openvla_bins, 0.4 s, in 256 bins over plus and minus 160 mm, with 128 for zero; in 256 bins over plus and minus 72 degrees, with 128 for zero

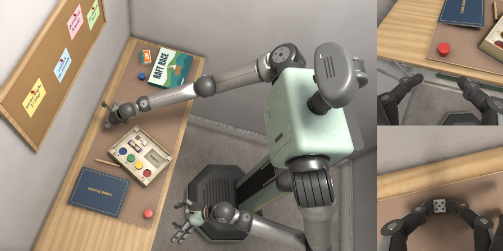R -401 -26 1493, -58 17 80, 39 -80 45, 17, tips 0 -19 145, 23 96 135, 0 16 146, -23 97 134. L -51 381 1255, -80 22 56, 8 -89 46, 53, tips 0 36 145, 23 -102 129, 0 -34 147, -23 -103 129. Base. Camera 1408, 14 -44 -89

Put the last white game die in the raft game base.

129 126 122 128 128 128 5 128 129 128 128 128 128 128 128 128 128 127 129 128 128 128 128 128 128 107 128 128 128 128 128 128 128 128 128 128 128 128 128 128 128
